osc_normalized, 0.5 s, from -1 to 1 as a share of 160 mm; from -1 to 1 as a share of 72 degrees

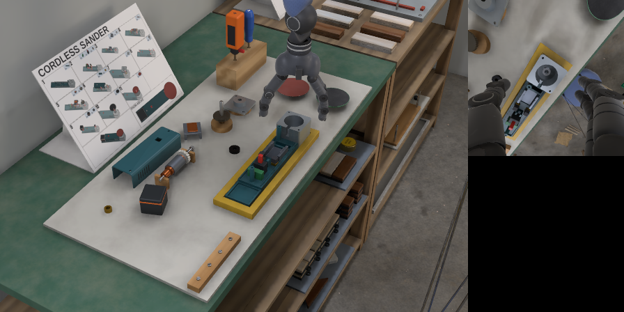R 568 -294 124, 0 0 -100, -98 -18 0, 130, tips 0 -81 180, 15 72 183, -15 71 182. Base. Camera 438 1167 1158, 15 -76 -63, -98 -19 0

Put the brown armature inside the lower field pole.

[0.000, 0.000, 0.000, 0.000, 0.000, 0.000, -0.30, 0.000, 0.069, 0.003, 0.000, -0.073, -0.006, 0.000, -0.072, -0.006, 0.000, 0.000, 0.000]
